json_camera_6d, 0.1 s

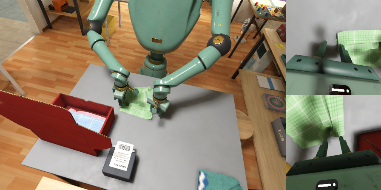R -119 33 903, -7 62 78, -23 75 -61, 38. L 73 95 874, -6 62 78, -84 -46 30, 42. Base. Camera 784, 6 -62 -79
{"right": {"position": [-0.119, 0.033, 0.903], "rotation": [0.970, 0.224, -0.095, -0.235, 0.754, -0.613], "gripper": 0.038}, "left": {"position": [0.073, 0.095, 0.874], "rotation": [-0.546, 0.633, -0.549, -0.835, -0.461, 0.300], "gripper": 0.042}, "base": [0.000, 0.000, 0.000]}

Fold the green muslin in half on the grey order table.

{"right": {"position": [-0.118, 0.025, 0.904], "rotation": [0.972, 0.218, -0.090, -0.226, 0.756, -0.614], "gripper": 0.035}, "left": {"position": [0.077, 0.087, 0.875], "rotation": [-0.664, 0.558, -0.499, -0.745, -0.550, 0.377], "gripper": 0.042}, "base": [0.000, 0.000, 0.000]}
